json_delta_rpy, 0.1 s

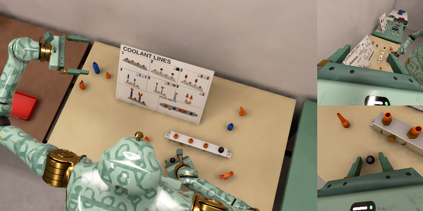R 293 -60 19, 44 43 -79, 70 -71 0, 49. L 432 317 512, 36 -86 -35, -93 -34 -13, 110. Base. Camera -109 -152 1663, 36 13 -93, 32 -95 -1

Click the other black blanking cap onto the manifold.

{"right": {"rotation": {"roll": 0.2, "pitch": 0.1, "yaw": 0.0}, "grip": 0.09}}
